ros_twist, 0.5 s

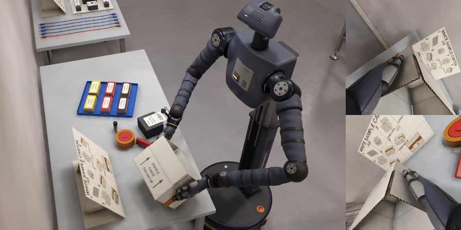R 508 -20 181, 30 93 -22, 70 -37 -61, 31, tips 56 104 74, 27 145 95, 4 155 100, -18 146 96, -40 122 86. L 515 150 182, 23 -95 -20, -73 -30 61, 30, tips 55 -104 74, 27 -143 97, 5 -154 101, -18 -145 97, -40 -122 85. Base. Camera 1086 1012 1648, -36 -60 -71, -87 49 2

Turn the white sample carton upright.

right_twist: {linear: {x: 0.027, y: 0.003, z: 0.017}, angular: {x: 0.03, y: 0.66, z: 0.01}}
right_gripper: {position: 0.026}
right_thumb: {thumb_x: 0.000, thumb_y: 0.000, thumb_z: 0.000}
right_index: {index_x: 0.000, index_y: -0.002, index_z: 0.003}
right_middle: {middle_x: 0.001, middle_y: -0.003, middle_z: 0.002}
right_ring: {ring_x: -0.001, ring_y: -0.001, ring_z: 0.002}
right_little: {little_x: 0.000, little_y: 0.000, little_z: 0.000}
left_twist: {linear: {x: 0.028, y: 0.004, z: 0.016}, angular: {x: 0.02, y: 0.66, z: 0.00}}
left_gripper: {position: 0.015}
left_thumb: {thumb_x: 0.000, thumb_y: 0.000, thumb_z: 0.000}
left_index: {index_x: 0.000, index_y: -0.002, index_z: -0.003}
left_middle: {middle_x: -0.001, middle_y: 0.005, middle_z: 0.004}
left_ring: {ring_x: 0.000, ring_y: 0.000, ring_z: 0.000}
left_little: {little_x: 0.000, little_y: 0.000, little_z: 0.000}
cmd_vel: {linear: {x: 0.000, y: 0.000}, angular: {z: 0.000}}
